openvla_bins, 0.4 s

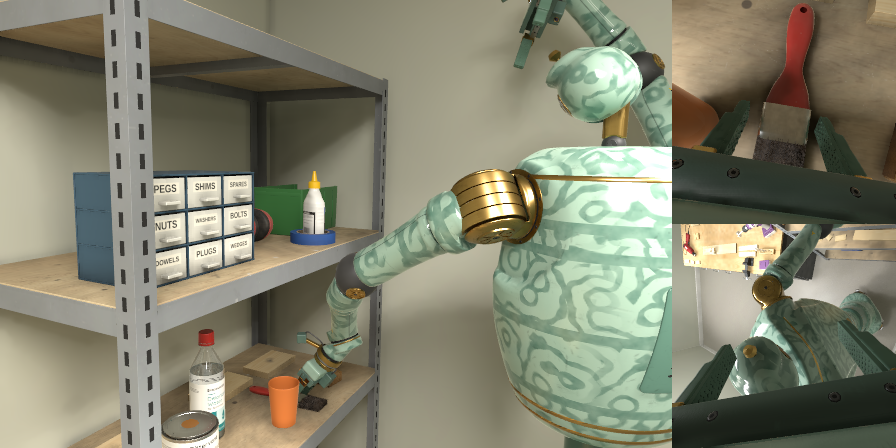R 389 -366 998, -38 86 -34, 3 38 92, 110. L -100 442 1286, -58 77 26, 44 2 90, 71. Camera 629, 2 -99 -13

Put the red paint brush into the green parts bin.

128 128 128 128 128 128 255 128 128 128 128 128 128 93
